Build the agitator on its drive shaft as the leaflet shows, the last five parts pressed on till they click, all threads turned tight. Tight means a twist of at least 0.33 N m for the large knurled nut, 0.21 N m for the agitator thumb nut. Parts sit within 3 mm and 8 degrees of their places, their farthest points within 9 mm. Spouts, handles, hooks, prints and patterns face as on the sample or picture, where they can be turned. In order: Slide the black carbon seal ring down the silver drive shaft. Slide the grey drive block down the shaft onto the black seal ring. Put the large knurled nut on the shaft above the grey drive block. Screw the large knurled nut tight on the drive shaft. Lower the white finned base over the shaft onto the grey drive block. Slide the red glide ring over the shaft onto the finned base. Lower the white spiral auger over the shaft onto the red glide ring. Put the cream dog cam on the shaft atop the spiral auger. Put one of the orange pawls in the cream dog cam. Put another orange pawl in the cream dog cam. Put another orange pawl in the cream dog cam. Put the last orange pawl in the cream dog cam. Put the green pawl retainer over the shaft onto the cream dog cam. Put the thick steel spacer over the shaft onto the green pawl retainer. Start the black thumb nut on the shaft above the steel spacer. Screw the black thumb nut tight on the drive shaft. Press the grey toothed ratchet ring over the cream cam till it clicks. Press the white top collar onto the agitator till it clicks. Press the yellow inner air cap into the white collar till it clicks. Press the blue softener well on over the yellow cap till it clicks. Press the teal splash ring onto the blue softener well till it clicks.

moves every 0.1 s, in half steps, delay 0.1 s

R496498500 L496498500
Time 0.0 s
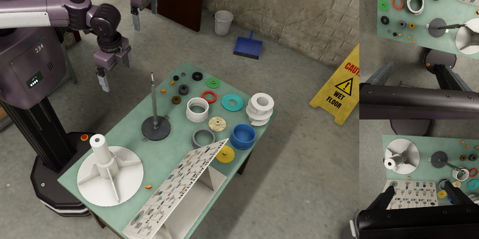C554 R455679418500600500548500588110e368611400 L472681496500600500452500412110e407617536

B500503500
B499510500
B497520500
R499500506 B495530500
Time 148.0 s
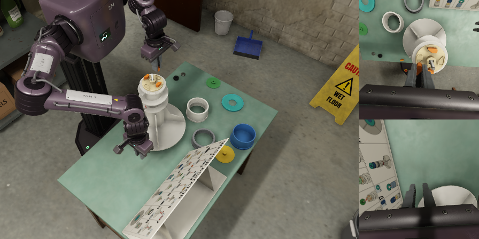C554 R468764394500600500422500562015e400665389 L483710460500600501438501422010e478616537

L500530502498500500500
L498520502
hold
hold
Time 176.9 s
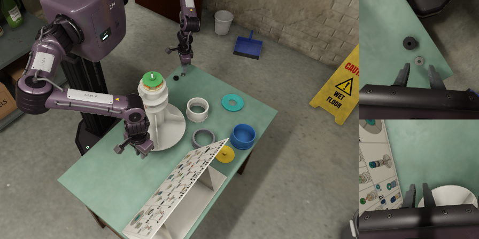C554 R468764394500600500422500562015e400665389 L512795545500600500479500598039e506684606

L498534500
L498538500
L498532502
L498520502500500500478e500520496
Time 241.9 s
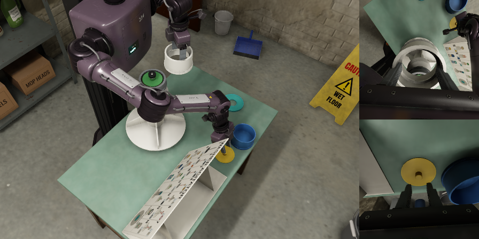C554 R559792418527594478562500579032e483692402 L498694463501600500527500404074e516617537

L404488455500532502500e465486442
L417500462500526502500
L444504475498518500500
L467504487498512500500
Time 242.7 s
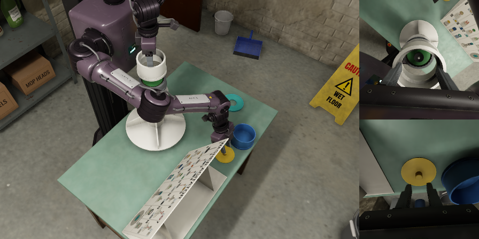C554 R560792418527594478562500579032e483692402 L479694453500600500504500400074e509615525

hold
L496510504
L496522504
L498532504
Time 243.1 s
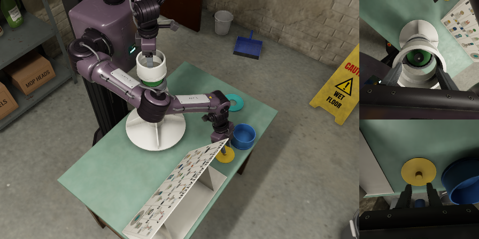C554 R559792418527594478562500579032e483692402 L478696453500600500505500400074e510616524

L500538502
L498534502
L498526502
L498520504
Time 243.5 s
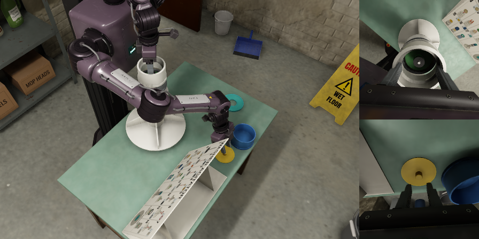C554 R560792418527594478562500579032e483692402 L478704453500600500505500400074e513618521

L498514504
L498506502
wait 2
L500506502
L498512502
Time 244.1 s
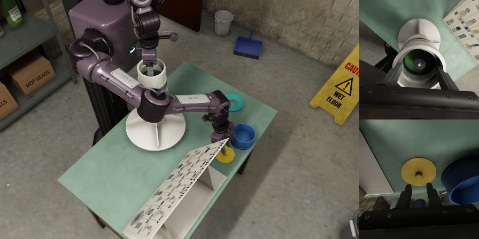C554 R559792418527594478562500579032e483692402 L478706454500600500505500400074e514619521

L498520502
L498526502
L498532502
L498536502
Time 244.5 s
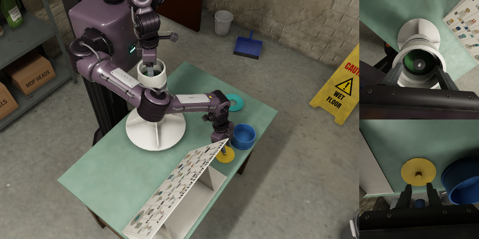C554 R559792419527594478562500579032e483692402 L478706453500600499505499400073e514619520

hold
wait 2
L498530502
L498522502
L498516504
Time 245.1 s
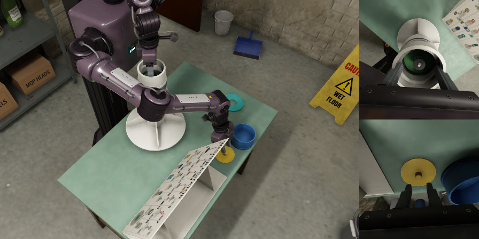C554 R559792419527594478562500579032e483692402 L478706453500600499505499400072e514619520

L498508504
L498504504
L498500504
L498498504
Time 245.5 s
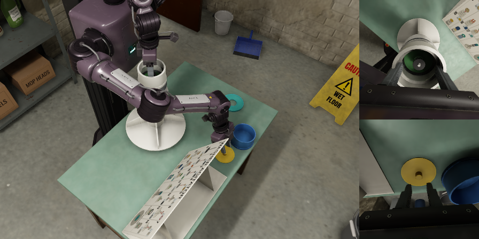C554 R560792418527594478562500579032e483692402 L478706453500600499505499400072e514619521

L498496504
L498494504
hold
hold
R498510502 L498496504
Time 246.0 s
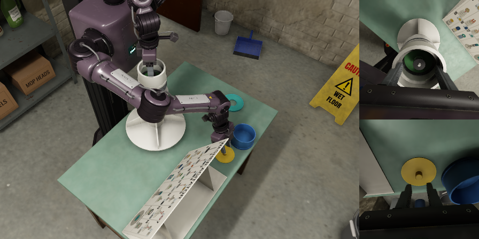C554 R560792418527594478562500579032e483692402 L478706453500600499505499400072e514619521

R496524502 L500500504502500500490
R496536502
R498540502
R500532502 L498500502
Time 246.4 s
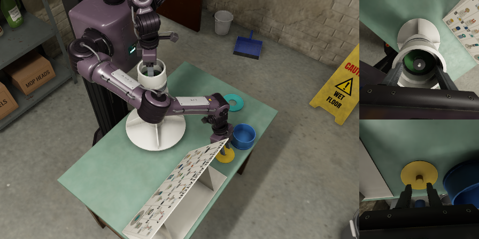C554 R559798418527594478562500579032e483696404 L478706454500600499505499400062e514619521

R498520502502500500477
R498508500 L498500502
R498502502
hold
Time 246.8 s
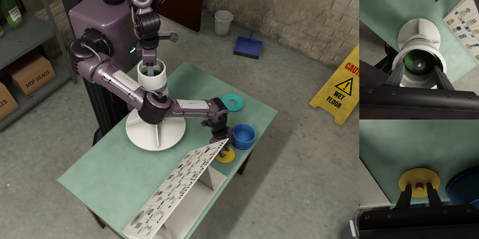C554 R559802418527594479562500579032e483698405 L478706454500600500505500400062e514619520

hold
hold
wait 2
L498498502
L498484502
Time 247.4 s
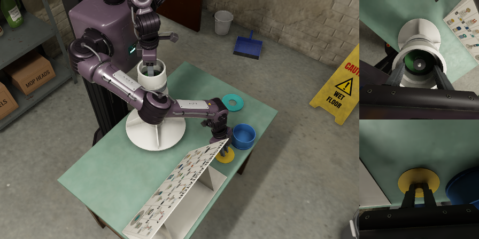C554 R559802418527594479562500579017e483698405 L478706454500600500505500400062e514619520

L500468502500498500503
L512460501500484498500
L524462500500468498500
L534474497500454496500
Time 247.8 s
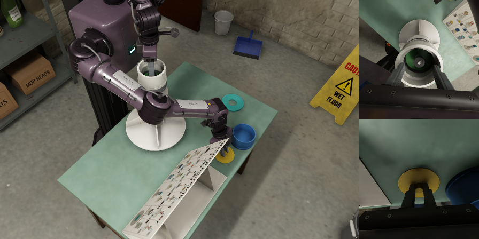C554 R559802418527594479562500579017e483698405 L480700453501600500513500401065e512617523

L542488498501446494500
L547494496503442494500
L549496497502440496500e494498497
R498498500 L548498499502440496500e486492499
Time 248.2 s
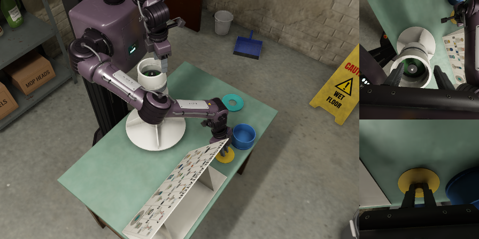C554 R559802418527594479562500579017e483698405 L490697452503600503553500415065e512617523

L548496499503440494500e489496493
L548498499505440494500e485496489
L551500497504442496500e489498487
L551500497504442498500e491500485
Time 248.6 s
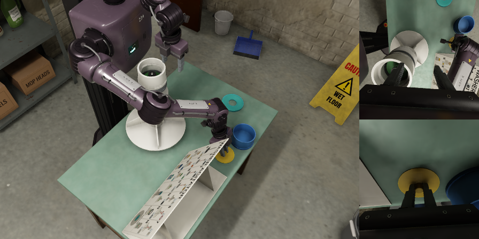C554 R559802418527594479562500579017e483698405 L502696451504600507585500448065e509616522

L553500497504440498500e490502481
L553500497504440496500e494506477
L553504497506442499500e494506475
L553506497506442501500e501510472
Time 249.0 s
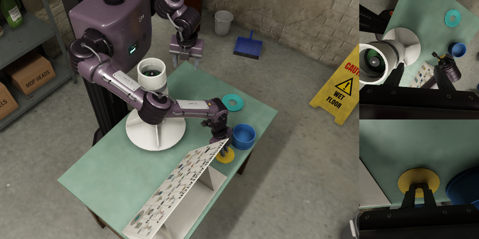C554 R559802418527594479562500579017e483698405 L514697450501599513600500492065e507616518

L555506497504440500500e505514472
L557508495504440500500e505516470
L557510495506442501500
L557514495506442501500
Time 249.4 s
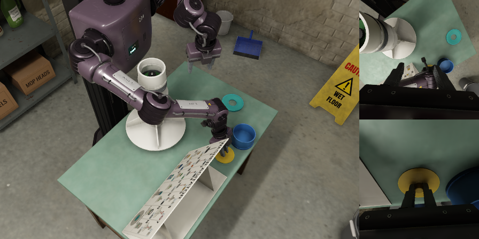C554 R559802418527594479562500579017e483698405 L527698448493599516593501537065e509620512

L559518494504440502500e521528470
L561520494504440502500
L561524494504442502500
L561530492502442504500e533542473
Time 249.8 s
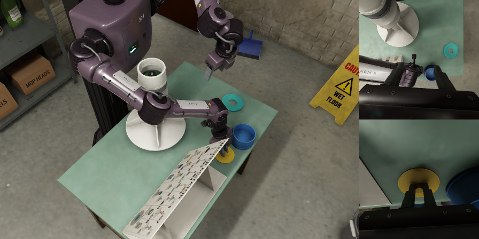C554 R559802418527594479562500579017e483698405 L540703446484598514566500575065e514627506

L563534492502440504500
L563542494502440504500
R498496502 L561550492502442504500e544560482
R498486502 L561558492502442504500
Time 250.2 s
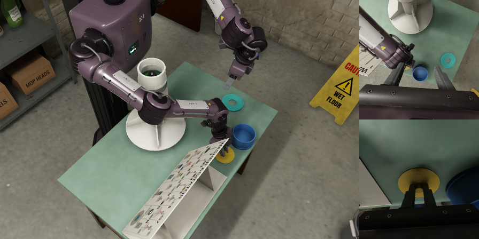C554 R559802418527594479562500579017e483698404 L555712444475597506526500597065e523638502

R498470502498498500500 L561564490500442504500
R500446502498486500500 L559578490500440504500
R500424502500470500500 L555590491498440504500e546584502
R500404504502458500500 L547598492498444502500e541584508
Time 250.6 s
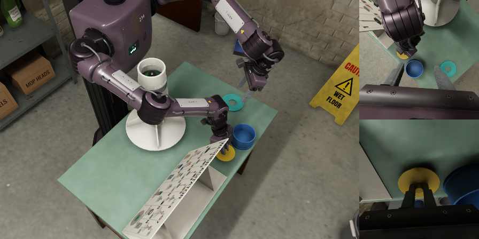C554 R559794419529594481555500583017e481691399 L569728441471596495480499598065e533654501

R499388506500450500500e478426462 L539604492498448502500e534590503
R499380506500448500500e475422467 L531608493498454502500
R497380506500446500500e472426473 L526610497496460502500
R497380506500446500500 L518614496496464502500
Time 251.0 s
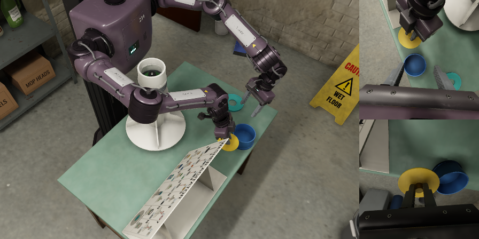C554 R560769419534594493521500598017e474674391 L578751439473595483445499583065e539673503

R495380508500446502500 L512612497498470502500
R493380507500446502500 L504598498498478500500
R491380507500446500500e480440500 L498584498498486498500
R489378511500446500500e478438504 L496558500498492498500
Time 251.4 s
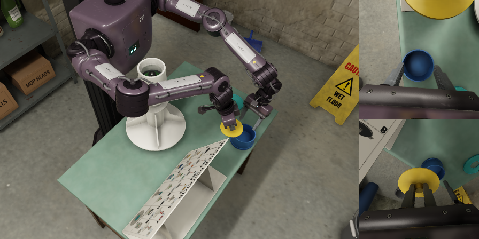C554 R559743421534594507479500598017e467660388 L582775438476594476428499570065e537689501

R483380512500446500500e483442510 L496532502498496500500
R479384512500446500500e487446515 L496512504
R472386515500446500500e488446521
R460390520500448502500e486446523
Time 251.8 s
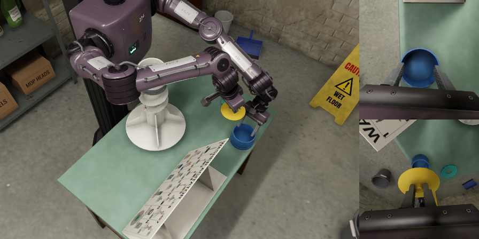C554 R555717423528594520441500581017e462647390 L582782438476594475427499568065e536693500

R448396523500448502500e480444524 L495496506
R435412528500450500500e468440523
R422430533500452500500e460448516
R408448539500450500500e455464504
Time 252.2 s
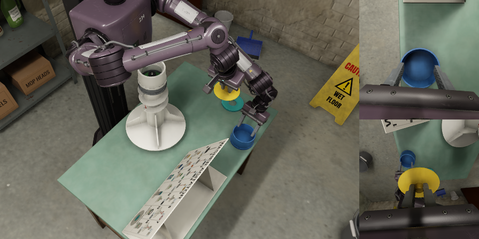C554 R543695428518594529414500552017e453634393 L582782438476594475427499568065e536693500

R395468544500448500500e446466501
R387484545500446502500e442474496
R381496545500446502500e449488491
R383506545500446502500e453498487
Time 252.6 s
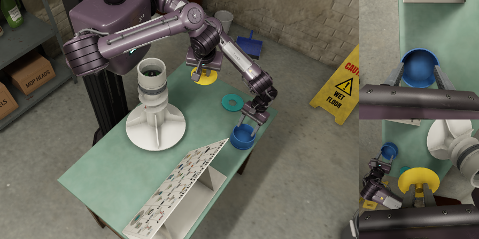C554 R520689438505594534401501514017e439629392 L582782438476594475427500568065e536693500

R383514545500446502500e457502486
R385518545500446502500e461504486
R389520544500448500500
R402520539500454500500
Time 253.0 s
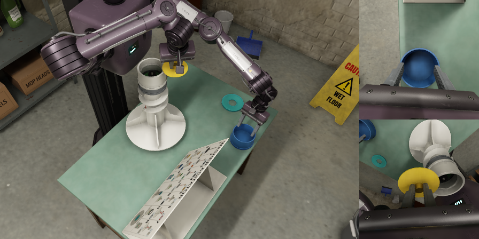C554 R494692447491594533404500473017e429630388 L582782438476594475427500568065e536693500

R419518532500462502500
R446514523500472502500
R468508515500484500500
R485504509500494500500
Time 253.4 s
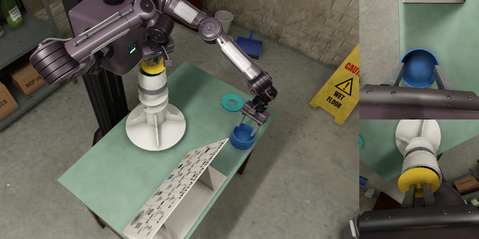C554 R479695453483594529414500449017e426632387 L582782438476594475427500568065e536693500

hold
hold
R498498502500500500500
hold
hold
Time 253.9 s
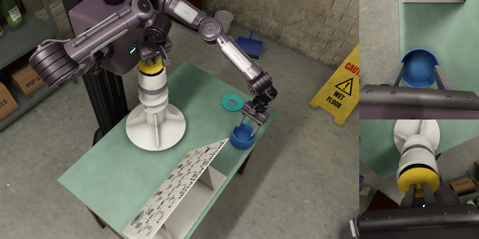C554 R478695453482594529415500448017e425632386 L582782438476594475427500568065e536693500

hold
R499500506 L495498506
R499500508 L493496509
hold
hold
